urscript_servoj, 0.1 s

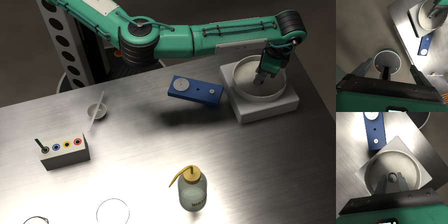R joints 88 22 -92 56 96 -99 26, 717 -193 91, -25 -4 -97, -16 99 0, 32. L joints 107 17 -81 99 -72 101 -96, 501 -9 317, 0 0 -100, 0 -100 0, 110. Torso joints 625. Camera 863 -990 1097, -28 48 -83, 91 42 -6
servoj([1.5314, 0.3779, -1.6062, 0.9856, 1.6773, -1.7365, 0.4530]) # right
rq_move(182) # right
servoj([1.8631, 0.2999, -1.4111, 1.7194, -1.2556, 1.7661, -1.6695]) # left
rq_move(0) # left
set_torso([0.625])

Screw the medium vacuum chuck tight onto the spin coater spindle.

servoj([1.5466, 0.3667, -1.6408, 1.0374, 1.5863, -1.7424, -0.0059]) # right
servoj([1.8614, 0.3006, -1.4120, 1.7215, -1.2570, 1.7642, -1.6687]) # left
set_torso([0.626])
